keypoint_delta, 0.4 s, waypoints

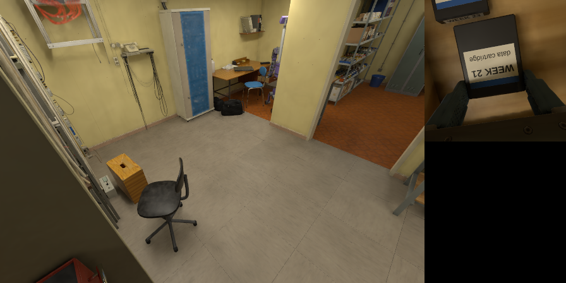R 1223 1293 4087, -17 96 21, 77 0 63, 79. Base. Camera 1330, -3 59 81, 100 5 0

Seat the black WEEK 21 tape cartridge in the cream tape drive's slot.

R499436505507500507492499495 B500500500
